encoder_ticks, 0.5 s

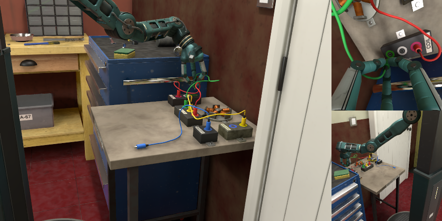R joints -41 46 48 -48 -80 -96, 582 297 889, 19 -2 -98, -77 62 -16, 8, tips 0 -11 150, 10 6 151, -11 7 151. Torso joints 703. Base. Camera 338 -949 1246, 9 93 -36, 100 -9 3
1587,2568,2591,1504,1138,960,8,0,-11,150,10,6,151,-11,7,151,703,0,0,2048

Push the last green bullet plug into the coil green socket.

1587,2569,2595,1504,1134,955,13,0,9,139,-16,-9,132,16,-10,131,696,0,0,2048
